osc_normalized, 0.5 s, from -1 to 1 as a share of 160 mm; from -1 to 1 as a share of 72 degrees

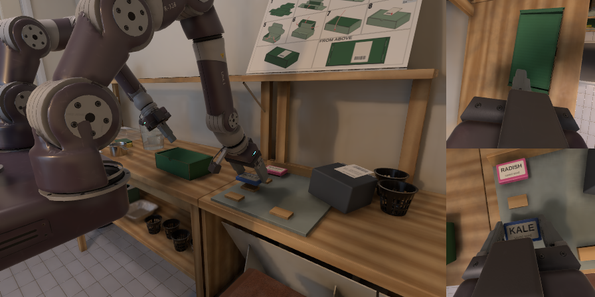R 509 -199 855, 58 0 -82, 0 -100 0, 74. L 515 184 910, 28 -52 -80, -94 4 -35, 0. Base. Camera -79 -604 1134, 72 64 -27, 66 -75 -3

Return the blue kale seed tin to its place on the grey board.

[0.000, -0.004, -0.113, 0.000, 0.000, 0.000, -0.45, 0.000, 0.000, 0.000, 0.000, 0.000, 0.000, 0.99, 0.000, 0.000, 0.000]
